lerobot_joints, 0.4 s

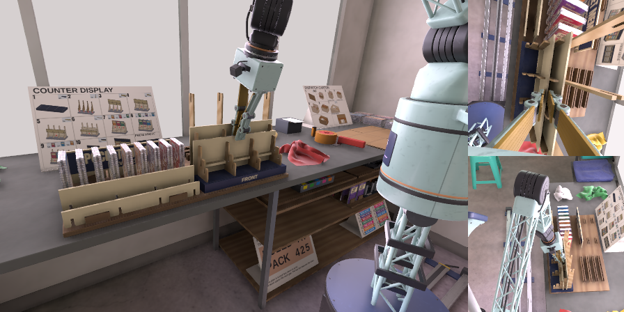R joints -39 40 128 -73 18 50, 589 321 162, 28 -16 -95, 82 -47 33, 11. Torso joints 251. Base. Camera 258 1009 354, 42 -84 -34, -89 -46 4
{"j1.pos": -39.1, "j2.pos": 39.7, "j3.pos": 127.7, "j4.pos": -73.4, "j5.pos": 18.5, "j6.pos": 50.0, "grip.pos": 6, "t1.pos": 251.3, "forward.pos": 0.0, "left.pos": 0.0, "turn_left.pos": 0.0}

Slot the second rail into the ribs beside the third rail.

{"j1.pos": -40.2, "j2.pos": 36.9, "j3.pos": 127.6, "j4.pos": -65.0, "j5.pos": 19.8, "j6.pos": 42.3, "grip.pos": 9, "t1.pos": 251.4, "forward.pos": 0.0, "left.pos": 0.0, "turn_left.pos": 0.0}
